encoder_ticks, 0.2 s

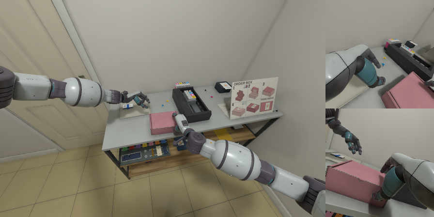R joints 38 48 -61 121 -25 -50 86, 625 -83 88, 55 25 -80, 81 6 58, 53, tips 21 7 153, 21 108 155, 9 54 93. L joints 108 41 -133 85 32 14 119, 779 122 125, -13 -72 -68, -98 17 0, 22, tips 22 -29 153, 23 -87 155, 9 -55 93. Torso joints 539. Base. Head 0 45. Camera 147 0 700, 71 0 -70, 0 -100 0
2478,2592,1359,3428,1766,1484,3031,53,21,7,153,21,108,155,9,54,93,3276,2517,536,3013,2408,2204,3402,22,22,-29,153,23,-87,155,9,-55,93,539,0,0,2048,2047,2557

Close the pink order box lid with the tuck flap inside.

2476,2597,1363,3438,1767,1484,3031,53,21,7,153,22,108,155,9,54,93,3277,2518,536,3016,2408,2202,3401,21,22,-28,153,23,-87,155,9,-55,93,539,0,0,2048,2046,2557
